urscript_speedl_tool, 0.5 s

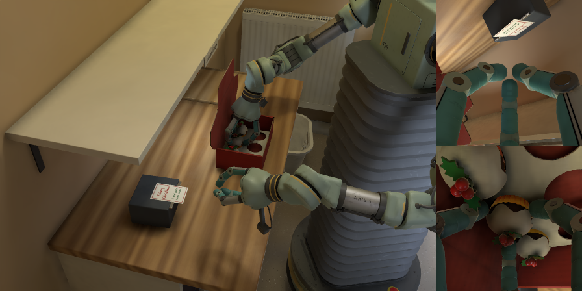R 64 840 1056, -26 96 -12, 30 -4 -95, 49, tips 0 -33 146, 28 15 146, -28 16 145. L 13 721 707, -73 50 46, -54 0 -84, 8, tips 0 12 147, 10 -6 147, -10 -5 147. Base. Camera 886, 0 64 77, 100 -1 0

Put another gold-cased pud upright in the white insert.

speedl(in_tool([0.019, -0.040, -0.132, 0.05, -0.11, 0.06]), a=5) # right
rq_move(164) # right
set_thumb([0.000, -0.003, 0.000]) # right
set_index([0.002, 0.002, 0.000]) # right
set_middle([-0.002, 0.002, 0.002]) # right
speedl(in_tool([0.000, 0.001, 0.000, 0.00, 0.00, 0.00]), a=5) # left
rq_move(240) # left
set_thumb([0.000, 0.000, 0.000]) # left
set_index([0.000, 0.000, 0.000]) # left
set_middle([0.000, 0.000, 0.000]) # left
set_base([0.000, 0.000, 0.000])
